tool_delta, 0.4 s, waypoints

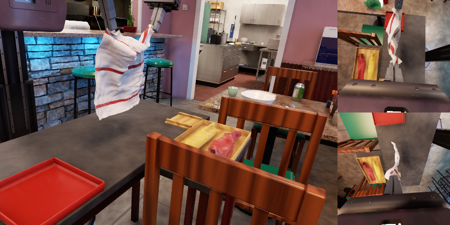R -147 6 657, 16 95 26, -86 1 51, 1. L -46 5 828, -22 91 -36, -86 0 51, 2. Base. Camera 379, 3 33 94, 100 -8 0

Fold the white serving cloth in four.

R503498501500500500499 L497497501500500500498 B500500500
